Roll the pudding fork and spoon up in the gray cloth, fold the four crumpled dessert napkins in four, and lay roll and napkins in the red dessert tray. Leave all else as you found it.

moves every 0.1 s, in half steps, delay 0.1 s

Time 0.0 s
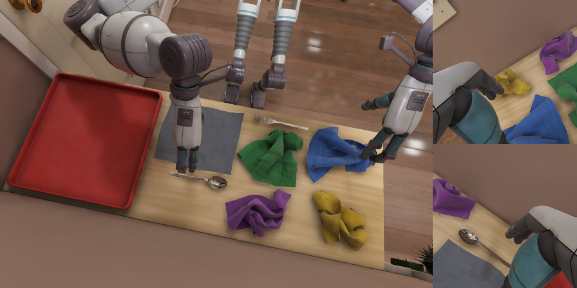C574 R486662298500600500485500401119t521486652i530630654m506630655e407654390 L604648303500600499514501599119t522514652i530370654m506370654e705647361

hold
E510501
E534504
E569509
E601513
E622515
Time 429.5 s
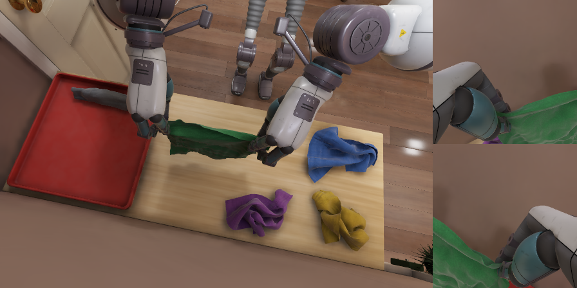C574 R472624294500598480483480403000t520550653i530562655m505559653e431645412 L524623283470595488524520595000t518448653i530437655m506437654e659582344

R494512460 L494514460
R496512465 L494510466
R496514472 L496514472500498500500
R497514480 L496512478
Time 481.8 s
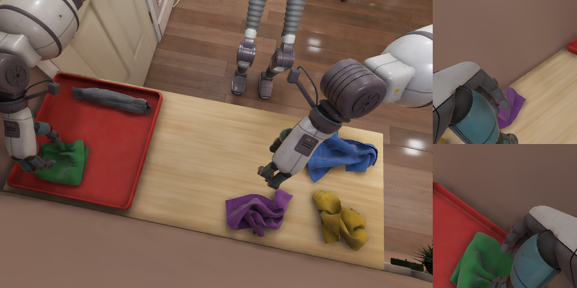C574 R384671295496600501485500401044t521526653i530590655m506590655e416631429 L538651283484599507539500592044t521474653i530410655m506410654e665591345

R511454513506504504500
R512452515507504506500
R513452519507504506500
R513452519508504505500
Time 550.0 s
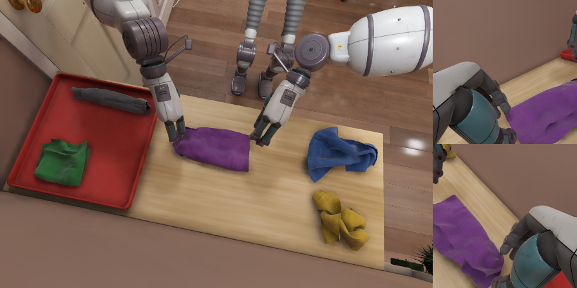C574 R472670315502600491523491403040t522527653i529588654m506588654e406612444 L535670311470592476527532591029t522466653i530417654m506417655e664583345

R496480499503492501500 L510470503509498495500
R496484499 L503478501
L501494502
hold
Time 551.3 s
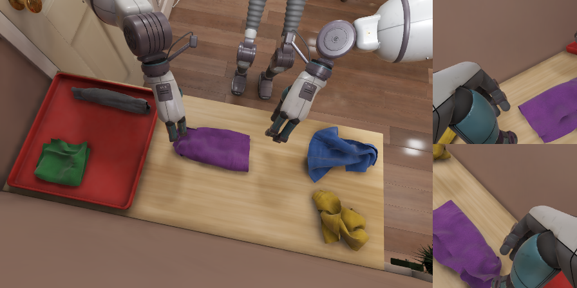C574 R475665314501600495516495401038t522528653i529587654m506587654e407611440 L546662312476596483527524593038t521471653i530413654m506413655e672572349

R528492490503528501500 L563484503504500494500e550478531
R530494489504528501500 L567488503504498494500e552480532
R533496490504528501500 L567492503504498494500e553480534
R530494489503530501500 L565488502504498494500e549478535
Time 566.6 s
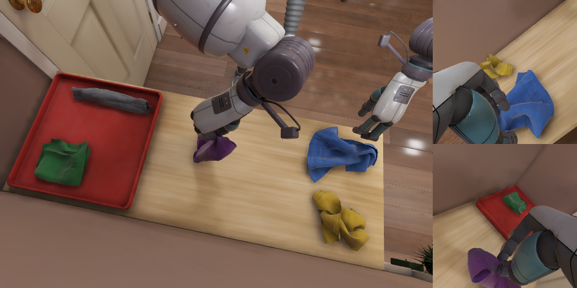C574 R501640299504600504401505485000t521552653i529570654m503561654e449563382 L612664317500600500531500595038t521471653i530413654m506413655e721577388

R476472498502488499500
R475472496503484497500
R471472498503482497500
R470474498503482497500
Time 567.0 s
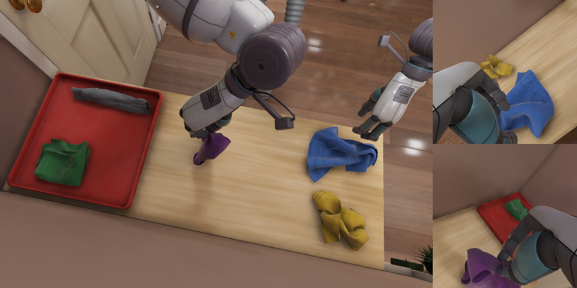C574 R496635298505600506403506476000t521552653i529570654m503561654e445561387 L612664317500600500531500595038t521471653i530413654m506413655e721577388

R470476498504480499500e476488528
R470474498501480497500e478486527
R470474498501478497500
R470476498503478497500
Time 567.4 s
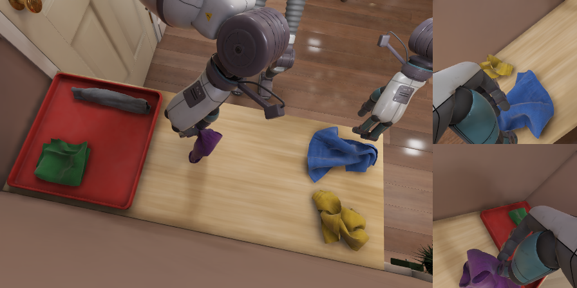C574 R490630298505599509407508463000t521552653i529570654m503561654e440559392 L612664317500600500531500595038t521471653i530413654m506413655e721577388

R470478498504476499500
R470478498504478499500
R472480500501478497500
R474482499501480497500
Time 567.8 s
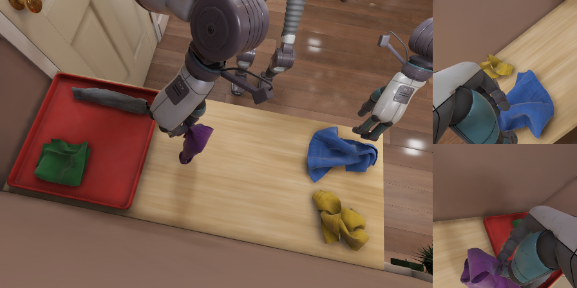C574 R484625298505599512414510449000t521552653i529570654m503561654e435559397 L612664317500600500531500595038t521471653i530413654m506413655e721577388

R476484498501482497500e480510520
R478484499504484499500e484512514
R480488499504486499500e486508514
R485488499502488499500
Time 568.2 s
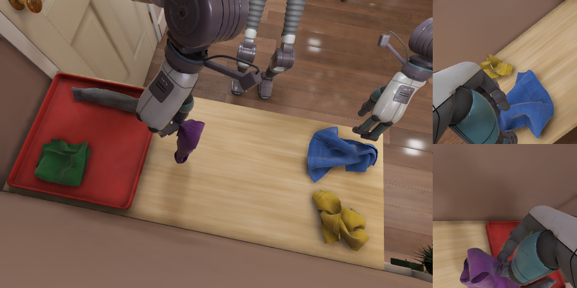C574 R479621298505599514422513439000t521552653i529570654m503561654e431560402 L612664317500600500531500595038t521471653i530413654m506413655e721577388

R489490498501490497500
R494494500
R497498499500498500500
hold
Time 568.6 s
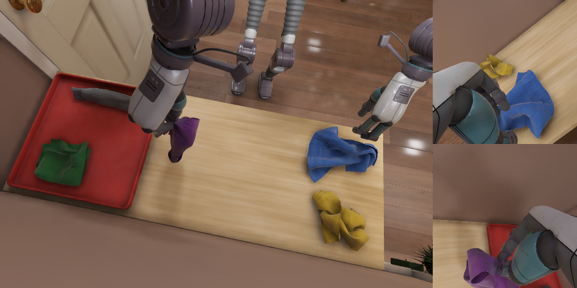C574 R476619298505599516427514434000t521552653i529570654m503561654e429561404 L612664317500600500531500595038t521471653i530413654m506413655e721577387

hold
hold
hold
hold
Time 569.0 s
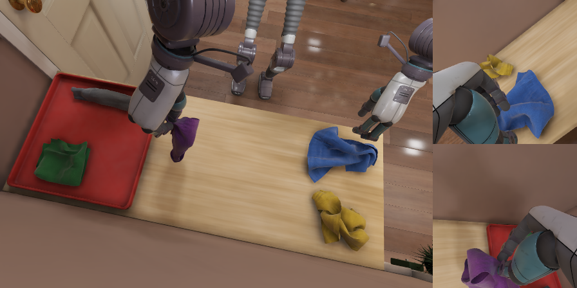C574 R476619298504599516427514434000t521552653i529570654m503561654e429560404 L612664317500600500531500595038t521471653i530413654m506413655e721577387

hold
hold
hold
hold
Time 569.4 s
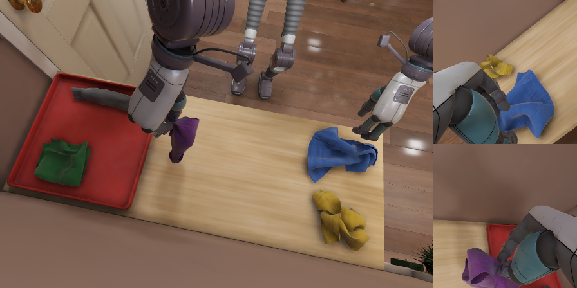C574 R476619298504599516427514434000t521552653i529570654m503561654e429560404 L612664317500600500531500595038t521471653i530413654m506413655e721577387

hold
hold
hold
hold
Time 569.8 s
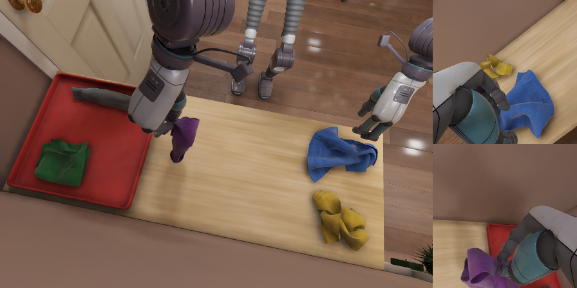C574 R476619298504599516427514434000t521552653i529570654m503561654e429560404 L612664317500600500531500595038t521471653i530413654m506413655e721577387

hold
hold
hold
R489500500500496500500
R477500500502490499500
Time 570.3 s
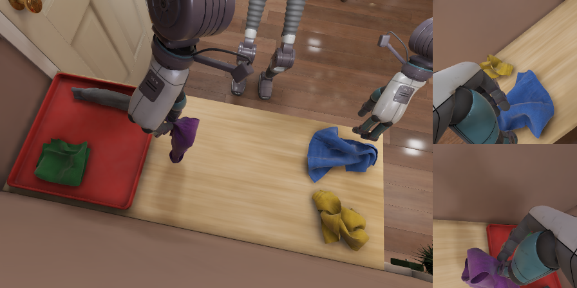C574 R476619298504599516427514433000t521552653i529570654m503561654e429560404 L612664317500600500531500595038t521471653i530413654m506413655e721577387

R466502500502486499500
R459502498501484497500
R454502498501484497500
R452500498502482499500e480508527
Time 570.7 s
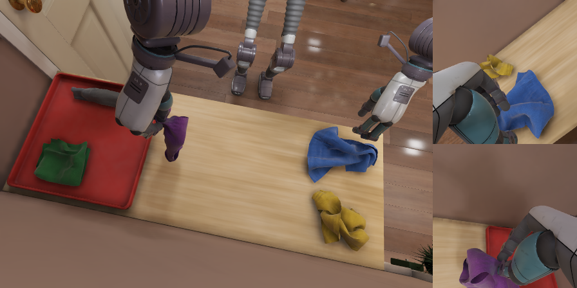C574 R469620298503598518434515427000t521552653i529570654m503561654e426562407 L612664317500600500531500595038t521471653i530413654m506413655e721577388

R452500498502480499500e482504526
R450500497502480499500t505534484e482506526
R448500498502480499500
R446502498502480499500
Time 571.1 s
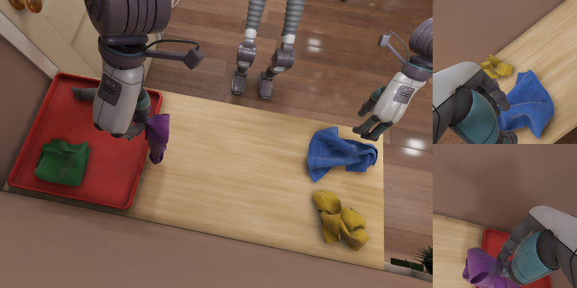C574 R459620297501598520444517419000t521552653i529570654m503561654e423564412 L612664317500600500531500595038t521471653i530413654m506413655e721577388

R445502497501480497500
R447502496501480497500
R450502497502480499500
R452502496502482499500e491506512
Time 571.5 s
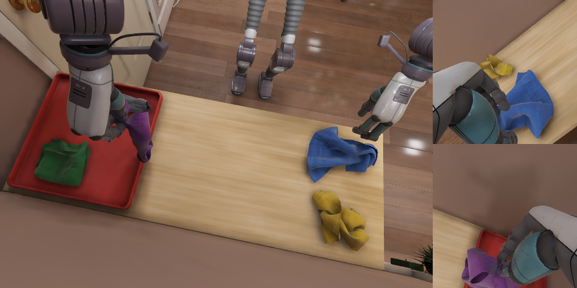C574 R449620297499598521457519412000t521552653i529570654m503561654e419567416 L612664317500600500531500595038t521471653i530413654m506413655e721577388

R456502495502486499500e495502508
R460502495502488499500
R464506496502488499500
R464510496502488499500
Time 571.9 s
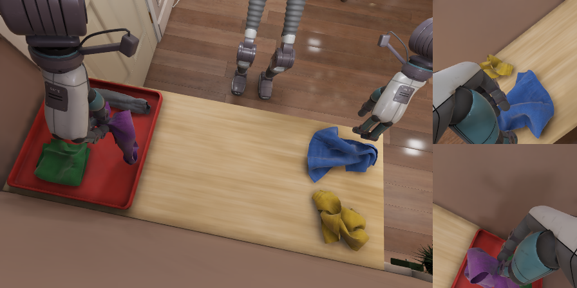C574 R440620296497597523466520408000t521552653i529569654m503561654e418568418 L612664317500600500531500595038t521471653i530413654m506413655e721577388

R464514494502490499500
R464518494502490499500
R466522495502490499500
R468526495502492499500
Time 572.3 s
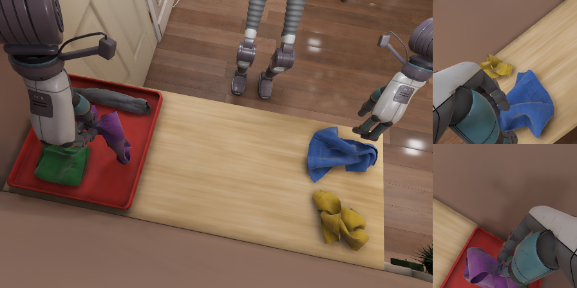C574 R433623295496597524473522406000t521552653i529569654m503561654e417571418 L612664317500600500531500595038t521471653i530413654m506413655e721577388

R470526494502494499500
R474526493502494499500e502506493
R481526490e504502492
R485524488500496500500
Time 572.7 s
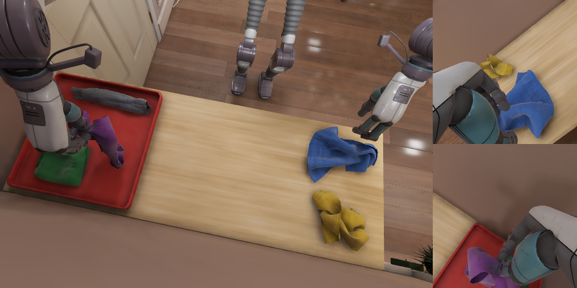C574 R427629294496597525478524405000t521552653i529569654m503561654e417573418 L612664317500600500531500595038t521471653i530413654m506413655e721577388

R490522484
R491520480498500501500
R493520475496500501500
R494522472494500502500
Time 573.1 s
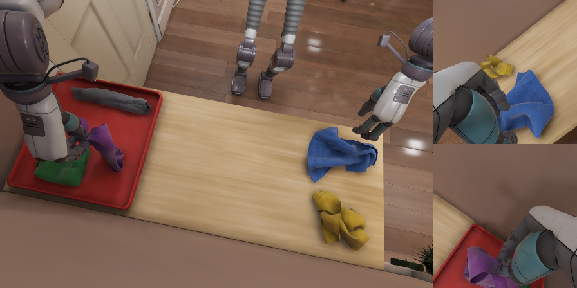C574 R424633290495597525479523405000t521552653i529569654m503561654e418575415 L612664317500600500531500595038t521471653i530413654m506413655e721577388

R493520470492500503500
R493518469492500503500
R493520470492500503500
R494522472492500503500
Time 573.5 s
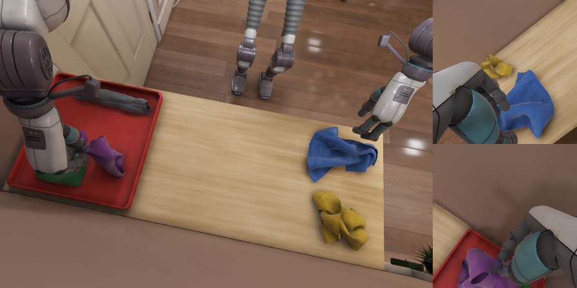C574 R423637284494598521478519404000t521552653i529569654m503561654e419577412 L612664317500600500531500595038t521471653i530413654m506413655e721577387

R495522476492500501500
R497522480492500501500
R498526488492500501500
R498528490e499508504
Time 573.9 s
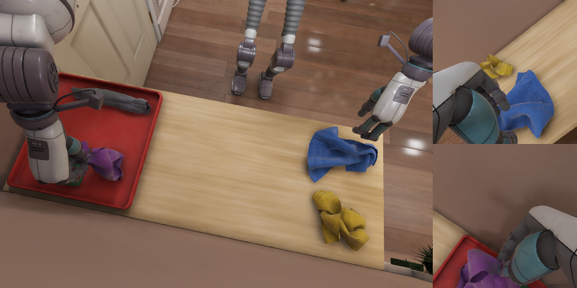C574 R422642279493598516478514403000t521552653i529569654m503561654e420579410 L612664317500600500531500595038t521471653i530413654m506413655e721577388

R497532492494500500500e497506503
R497534492494500500500
R498536494494500500500
R499536496494500500500
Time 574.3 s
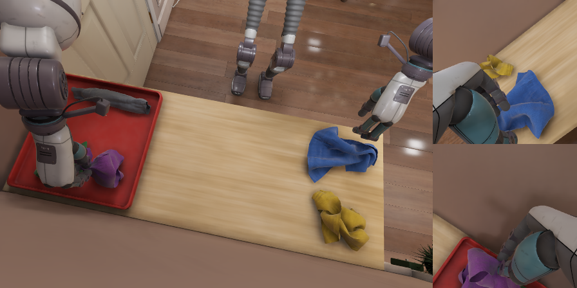C574 R422648277493599512478510403000t521552653i529569654m503561654e420581410 L612664317500600500531500595038t521471653i530413654m506413655e721577388

R499532496494500500500
R499530496494500500500
R501526497
R501518497496500499500
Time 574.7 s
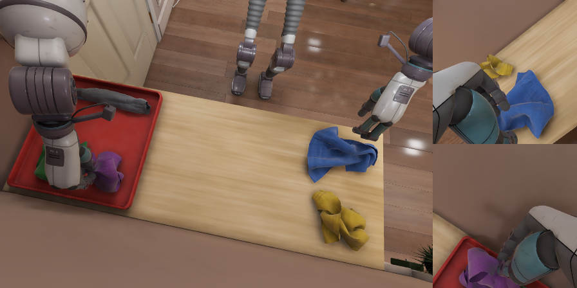C574 R421655276493599508478506403000t521552653i529569654m503561654e419585411 L612664317500600500531500595038t521471653i530413654m506413655e721577387

R499510498
hold
hold
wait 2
R499502496496500501500
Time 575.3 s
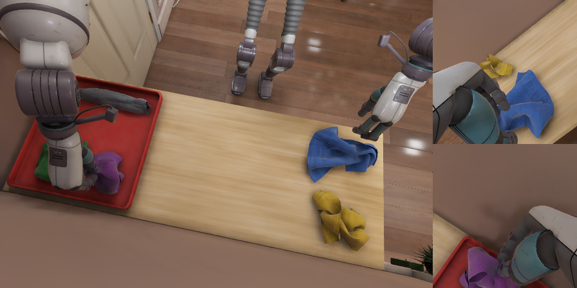C574 R421657276493600506478505403000t521552653i529569654m503561654e419586411 L612664317500600500531500595038t521471653i530413654m506413655e721577388

R497504492492500501500
R498508488485500501500
R495508487484500502500
R497510486482500502500e493506509
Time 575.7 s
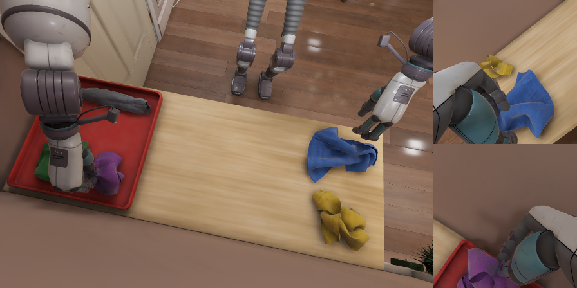C574 R421658274492600500478498402000t521552653i529569654m503561654e418587412 L612664317500600500531500595038t521471653i530413654m506413655e721577388

R497508486482500502500e492504514
R497510486482500504500
R497510486484500504500
R498514488485500501500
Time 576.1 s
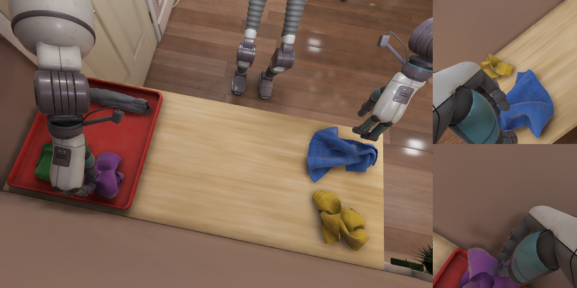C574 R420659270489599488478486403000t521552653i529569654m503561654e417588414 L612664317500600500531500595038t521471653i530413654m506413655e721578388

R497518491487500500500
R497524491487500500500
R497524491488498502500
R497526492488500502500
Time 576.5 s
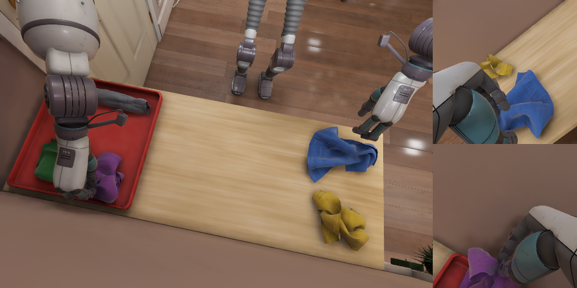C574 R420663268489597479478477405000t521552653i529569654m503561654e416592416 L612664317500600500531500595038t521471653i530413654m506413655e722578388

R497524492488500502500
R500520494489500500500
R499516496
R499508498
